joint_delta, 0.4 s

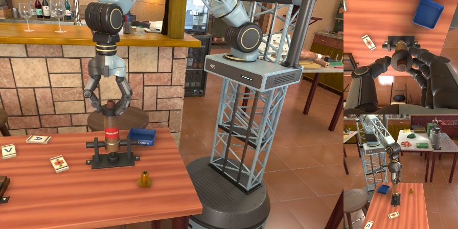R joints 22 43 37 96 -31 52 -126, 759 51 222, 0 0 -100, -90 45 0, 53, tips 0 -36 176, 30 28 177, 0 40 179, -30 28 177. Torso joints 554. Camera 1057 771 570, -55 -71 -43, -80 59 6

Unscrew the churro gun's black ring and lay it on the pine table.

R553529587502424530167485t500513497i500499500m500485497r500498500
